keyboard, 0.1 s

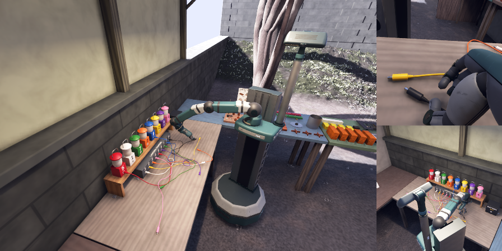R 47 957 1396, 37 87 33, 67 0 -75, 10, tips 17 29 107, 17 65 108, 7 44 74. Base. Camera 1752, 1 51 86, 100 -2 0

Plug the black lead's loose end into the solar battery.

> d9 f7 w5 e1
